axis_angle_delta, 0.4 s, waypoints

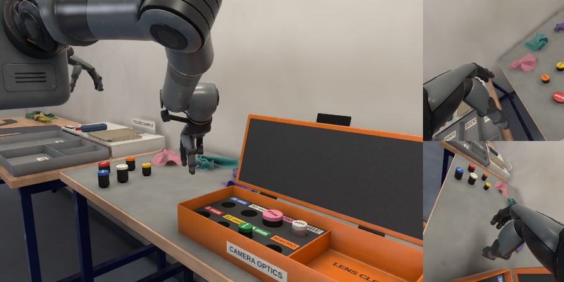R 412 -187 135, 0 0 -100, 51 86 0, 58, tips 17 9 123, 27 84 125, 6 84 125, -13 41 66. L 408 455 318, 1 1 -100, -100 1 -1, 96, tips 17 13 122, 29 -106 123, 6 -107 125, -18 -107 121. Camera -159 -885 397, 67 71 -21, 73 -68 0

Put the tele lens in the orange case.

right position: -0.9 15.2 -0.3; rotation: 0.03 -0.06 1.00 0.5; gripper: 5.9; thumb: 0.0 0.0 0.0; index: 0.0 0.0 0.0; middle: 0.0 0.0 0.0; ring: 0.0 0.0 0.0
left position: 0.0 0.0 0.0
